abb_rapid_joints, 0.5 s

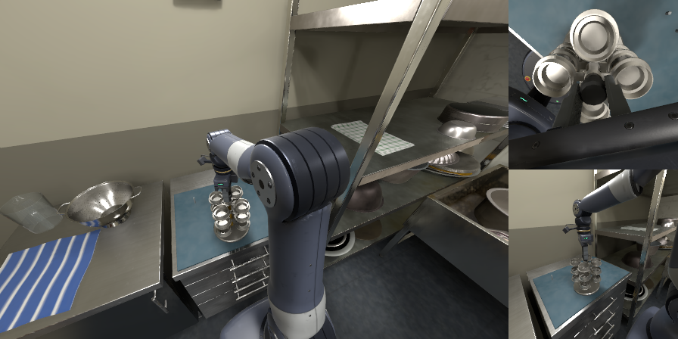R joints -6 20 84 0 76 122, 473 45 205, 0 0 -100, 90 -44 0, 32. Torso joints 502. Base. Camera 21 121 671, 73 -30 -61, -38 -93 0
MoveAbsJ [-6.1,19.8,84.2,0.1,75.8,122.4], vmax, fine, tool0;
g_MoveTo 31.6;
Set_torso [501.6];
Set_base [0.0,0.0,0.0];

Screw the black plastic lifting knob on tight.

MoveAbsJ [-6.0,20.0,84.0,0.2,76.3,167.4], vmax, fine, tool0;
g_MoveTo 20.6;
Set_base [0.1,0.0,0.0];
